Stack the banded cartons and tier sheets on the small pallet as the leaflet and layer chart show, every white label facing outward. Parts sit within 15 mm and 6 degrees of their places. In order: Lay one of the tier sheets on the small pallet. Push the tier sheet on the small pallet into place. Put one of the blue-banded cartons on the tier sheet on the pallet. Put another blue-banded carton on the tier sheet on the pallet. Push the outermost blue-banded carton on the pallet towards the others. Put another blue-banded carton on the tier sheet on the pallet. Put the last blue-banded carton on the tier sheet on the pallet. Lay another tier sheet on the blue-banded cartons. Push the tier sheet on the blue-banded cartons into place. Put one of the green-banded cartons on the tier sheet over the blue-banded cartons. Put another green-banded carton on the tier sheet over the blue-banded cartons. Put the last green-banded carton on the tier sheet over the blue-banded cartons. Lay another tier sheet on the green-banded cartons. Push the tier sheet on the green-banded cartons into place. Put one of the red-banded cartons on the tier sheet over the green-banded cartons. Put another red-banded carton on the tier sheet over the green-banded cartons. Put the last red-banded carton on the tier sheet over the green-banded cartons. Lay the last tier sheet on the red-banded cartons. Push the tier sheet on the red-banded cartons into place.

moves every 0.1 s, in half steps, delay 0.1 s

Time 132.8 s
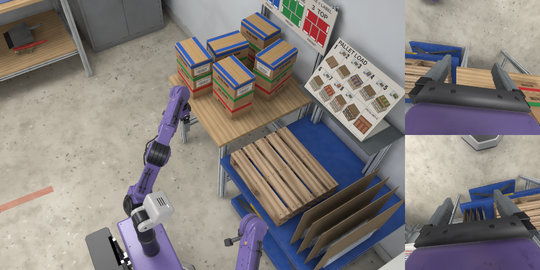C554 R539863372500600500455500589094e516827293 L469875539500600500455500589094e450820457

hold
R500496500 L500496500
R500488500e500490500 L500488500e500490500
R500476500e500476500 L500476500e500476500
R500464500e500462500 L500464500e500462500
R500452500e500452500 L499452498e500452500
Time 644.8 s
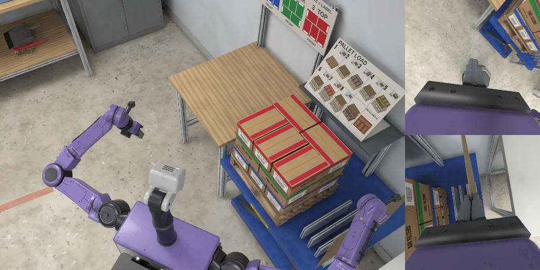C554 R671848405550582529550500414006e592821326 L426839494532592522586482451000e350825435

R441414529479492485500
R418426538470488480500
R404436544464486476500 L500500500
R396442548461486473500
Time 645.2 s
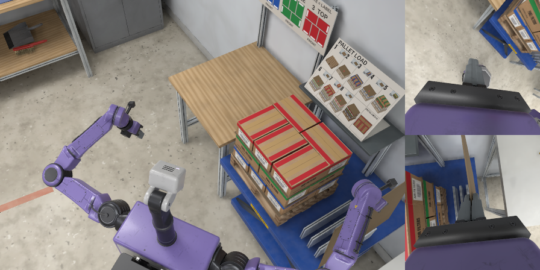C554 R661833410555581521554484417006e592815329 L426839494532592522586482451000e350825435

R393442551461486473500e493450540
R392444552462484470500e490446543
R392446552462484470500e485442547
R391446550463484468500
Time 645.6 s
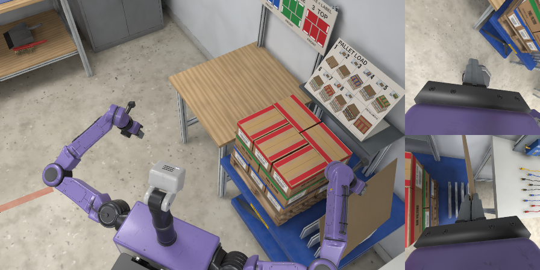C554 R643823418566574509556458428006e590806336 L426839494532592522586482451000e350825435

R388450549463484468500
R386454548465482467500
R382464545466482466500
R379470542468482466500
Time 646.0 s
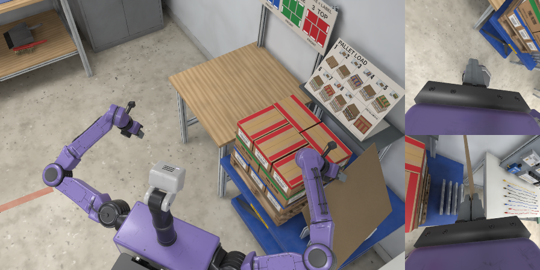C554 R625815426579562501552435445006e585794344 L426839494532592522586482451000e350825435

R376476541470480465500
R374478542473480466500
R375482543473478466500
R378488546475478465500
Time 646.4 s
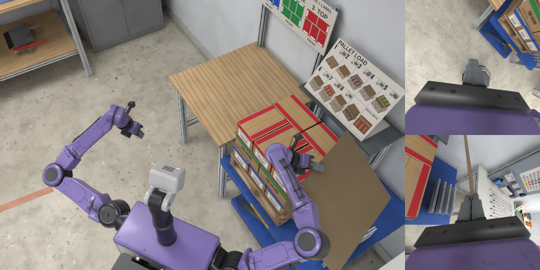C554 R604811433589545501542417463006e576783353 L426839494532592522586482451000e350825435

R388502553476472469500
R399520564480468472500
R414542575484462476500e478502566
R425558585487458479500
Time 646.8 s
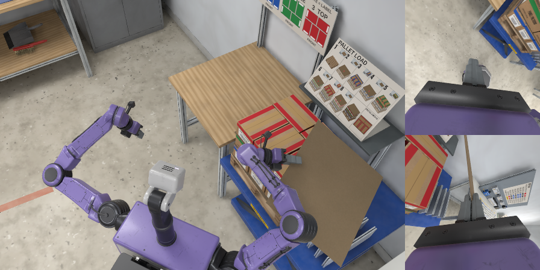C554 R587811441595531509532408479007e569778361 L426839494532592522586482451000e350825435

R435568588490454482500
R439568588493454483500
R445562581495452483500
R450552573496452484500
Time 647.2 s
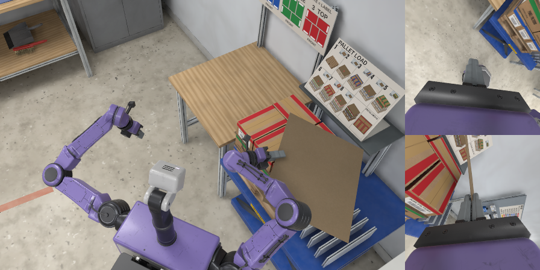C554 R574822457592520534524403493007e567783374 L426839494532592522586482451000e350825435

R457542563498452484500
R463536557498452486500
R468532552500452485500
R467530551500452485500
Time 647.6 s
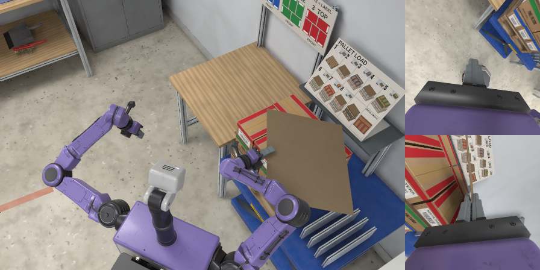C554 R567830468580513558516401500007e571788377 L426839494532592522586482451000e350825435

R469528550502452484500
R469530550503452486500
R471532549505454485500
R472534546505456487500
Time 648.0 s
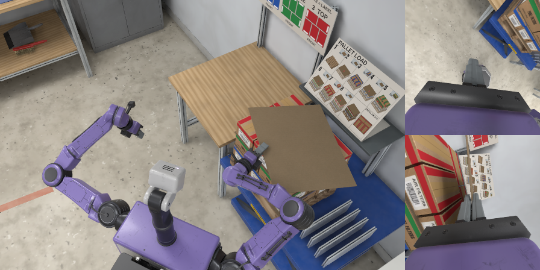C554 R562834476565507576508400502007e574792376 L426839494532592522586482451000e350825435

R475538539506462489500e523542503
R482542529503470492500e519540505
R491538519502482495500
R496530510503490497500
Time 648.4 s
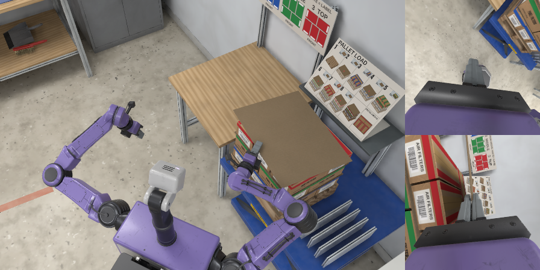C554 R557841483544501590501400501007e579800377 L426839494532592522586482451000e350825435

R500518504501496497500
hold
hold
hold
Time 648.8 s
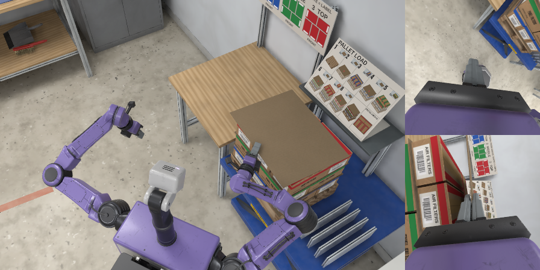C554 R556845484542500591500400500007e579801378 L426839494532592522586482451000e350825435

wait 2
R498504501501498497500
R498512501
R499528503502494499500
R499544503502494499500
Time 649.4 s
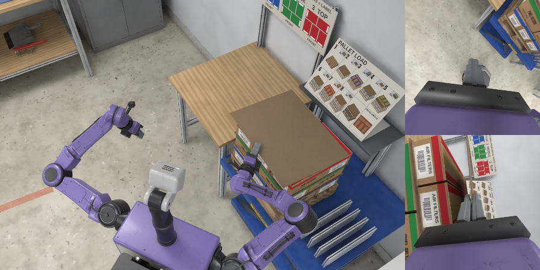C554 R556846484541500591500400500007e579802379 L426839494532592522586482451000e350825435

R499556503
R498564501
R500558500
R499548498
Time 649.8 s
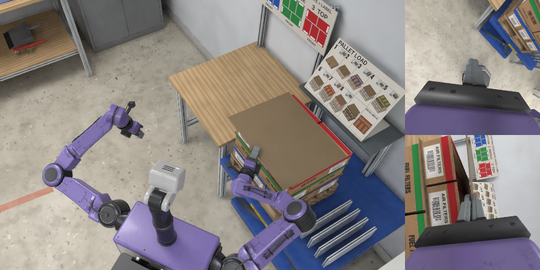C554 R556855485539500592500400500007e578806382 L426839494532592522586482451000e350825435

R500532500
R499520498498500501517
R500510500
hold
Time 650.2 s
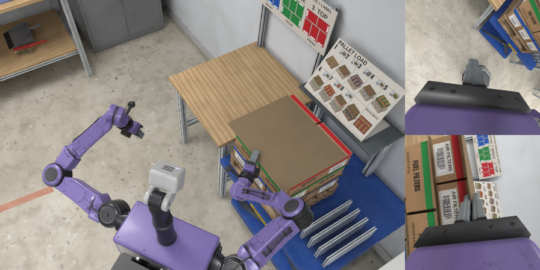C554 R556860485539500592500400500024e578808384 L426839494532592522586482451000e350825435

hold
R499500498
R491500495
R483498490
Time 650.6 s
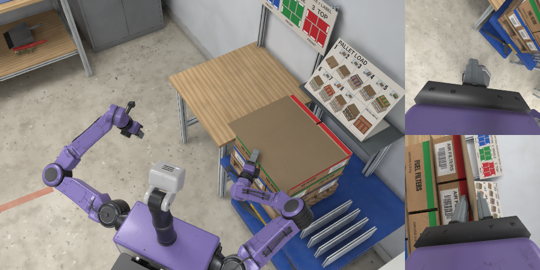C554 R556861485539500592500400501024e578808384 L426839494532592522586482451000e350825435

R468498481
R456498473
R456500473
R465502478
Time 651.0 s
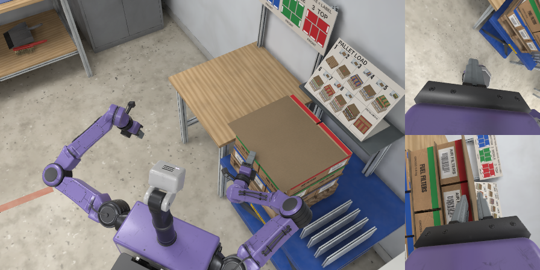C554 R550861481539500592500400501024e576807386 L426839494532592522586482451000e350825435

hold
hold
R499500498
hold
hold
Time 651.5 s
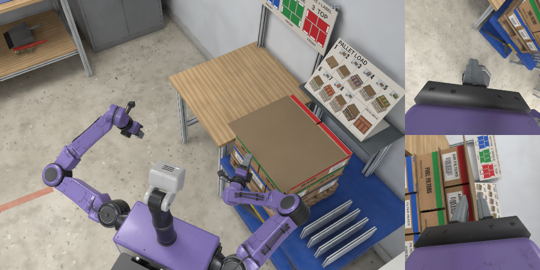C554 R548861479539500592500400500024e575807387 L426839494532592522586482451000e350825435

R500500500500500500476
hold
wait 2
R501498502
R503494503
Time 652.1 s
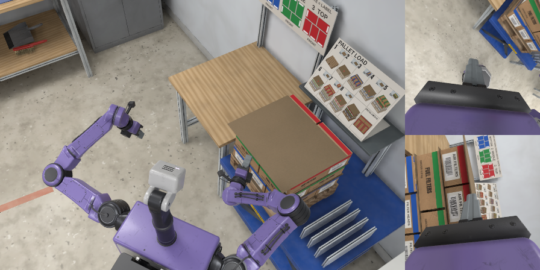C554 R548861479539500592500400501000e575807387 L426839494532592522586482451000e350825435

R509492505
R518494508
R525496513
R530498516
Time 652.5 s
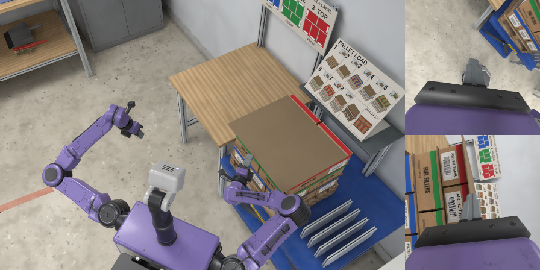C554 R550860481539500592500400501000e576806386 L426839494532592522586482451000e350825435

R531498517e516512487
R531500517e516512487
R534500518
R531500517
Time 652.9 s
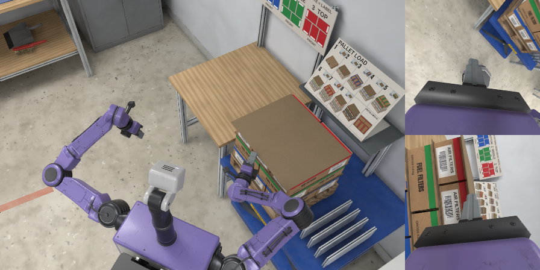C554 R555860484539500592500400501000e578808384 L426839494532592522586482451000e350825435

R528500516
R522500512
R515500509
hold
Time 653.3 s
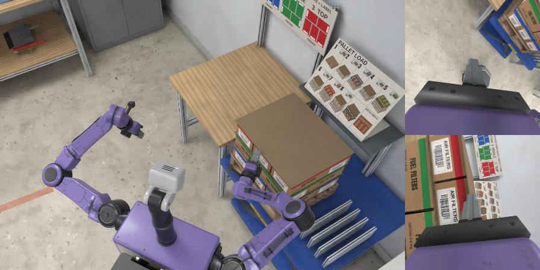C554 R559860486539500592500400500000e579809383 L426839494532592522586482451000e350825435

R503500501
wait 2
R494496496
R488490492500500500510 L500498500500500500510
R474478485500500500507 L500498500500500500507
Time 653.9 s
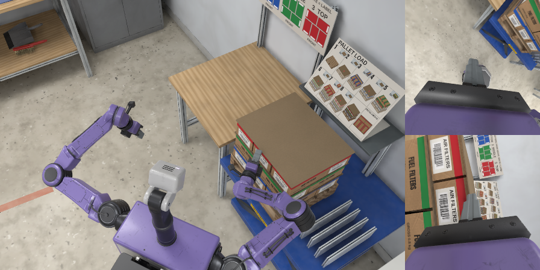C554 R559859486539500592500400501000e579809382 L426839494532592522586482451005e350825435

R463470479500500500517 L499498498500498500512
R449462471 L499500498
R442462466500500500529 L499500498500500500535
R440464466 L500500500
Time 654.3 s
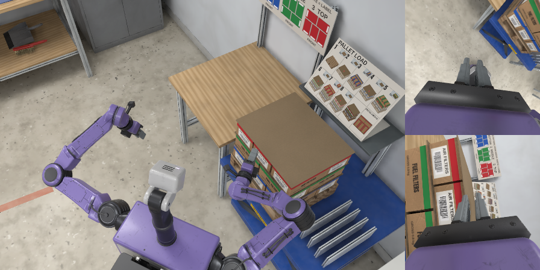C554 R551854481538500592500400501041e578804382 L426839494532592522586482452041e350825435

R448470468500500500527 L500500500500500500527
R454476474
R460480478502500499520 L500500500500500500520
R468484481
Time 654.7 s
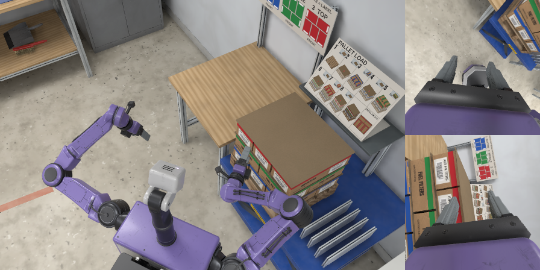C554 R543849477538500592500400501088e575800383 L426839494532592522586482452088e350825435

R474486485500500500506 L500500500500500500506
R480490489
R486492493
hold
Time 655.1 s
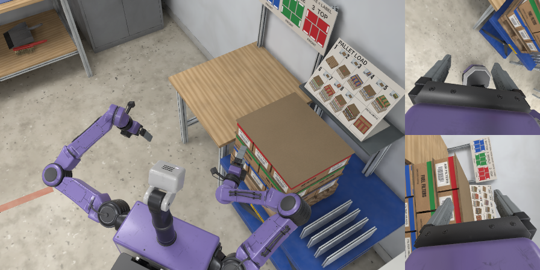C554 R539848475538500592500400501094e574798383 L426839494532592522586482452094e350825435

hold
hold
hold
hold
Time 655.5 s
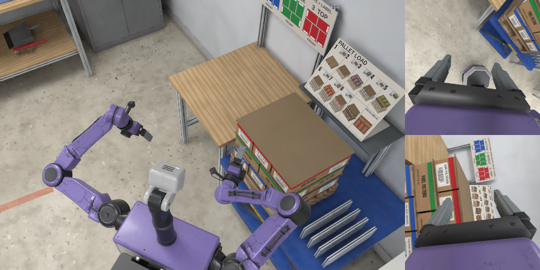C554 R539847474538500592500400501094e573798384 L426839494532592522586482452094e350825435

hold
hold
hold
hold
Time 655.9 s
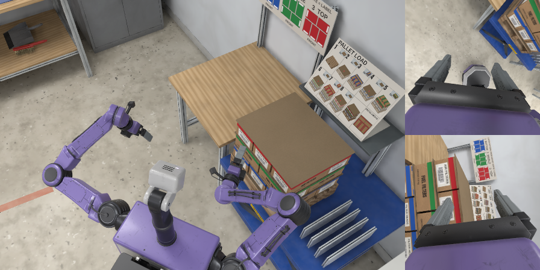C554 R539847474538500592500400501094e573798384 L426839494532592522586482452094e350825435

done
